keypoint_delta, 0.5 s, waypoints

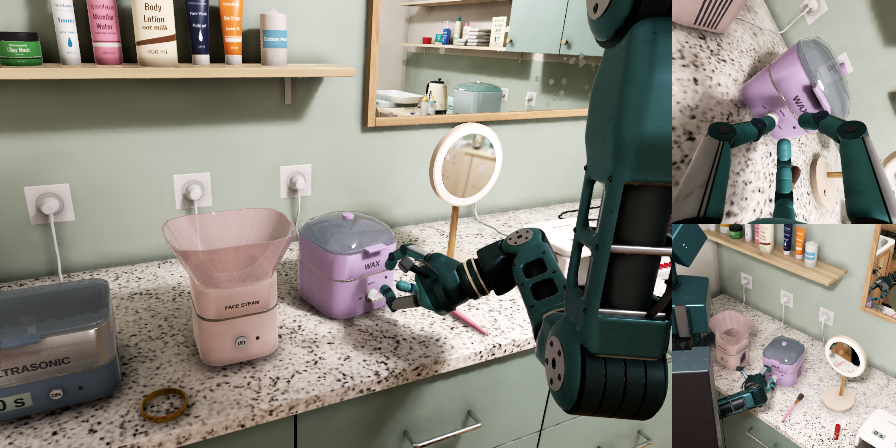R 113 403 789, -57 36 74, 62 -40 67, 30, tips 0 -21 152, 24 14 151, -18 10 152. Camera 1362, 1 35 94, 100 -2 0

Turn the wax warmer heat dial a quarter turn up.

R501563493506466523498466505t500501501i493496500m503499500
